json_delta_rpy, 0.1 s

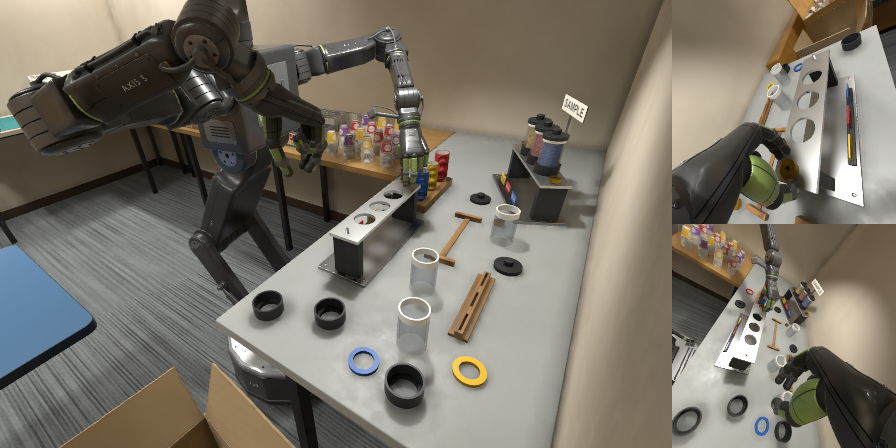R 403 -372 363, -1 0 -100, 46 89 0, 18, tips 15 30 124, 24 63 125, 6 63 125, -10 40 66, -21 39 60. L 459 96 151, 0 0 -100, -48 88 0, 40, tips 15 -20 124, 24 -74 125, 6 -75 126, -10 -40 66, -22 -39 59. Base. Camera 700 -810 573, -40 75 -53, 90 44 -6

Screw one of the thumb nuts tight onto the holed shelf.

{"left": {"position": {"x": -0.7, "y": -0.3, "z": 0.2}, "rotation": {"roll": 0.0, "pitch": 0.1, "yaw": 6.1}}}
